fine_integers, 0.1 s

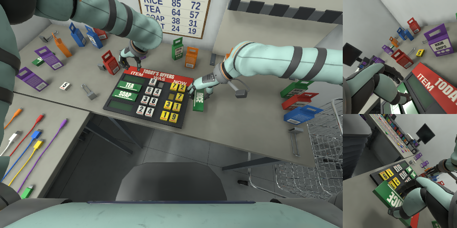R 422 -106 88, 0 -1 -100, 13 99 -1, 32, tips 13 15 105, 17 60 105, 4 60 105. L 569 163 95, 1 4 -100, -26 -96 -5, 35, tips 13 -15 105, 18 -62 105, 4 -63 105. Base. Head 0 54. Camera 142 -2 502, 45 0 -89, 0 -100 0
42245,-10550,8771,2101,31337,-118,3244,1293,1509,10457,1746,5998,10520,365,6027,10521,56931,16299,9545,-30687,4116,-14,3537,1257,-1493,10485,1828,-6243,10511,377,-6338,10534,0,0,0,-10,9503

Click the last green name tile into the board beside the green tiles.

43677,-8822,8739,-3265,31246,-86,1758,1474,3857,9859,1695,4582,10143,357,5204,10253,58176,22106,13460,-30827,4123,-26,3509,1301,-1477,10474,1823,-6166,10504,380,-6345,10530,-6,-12,-3,-8,9502
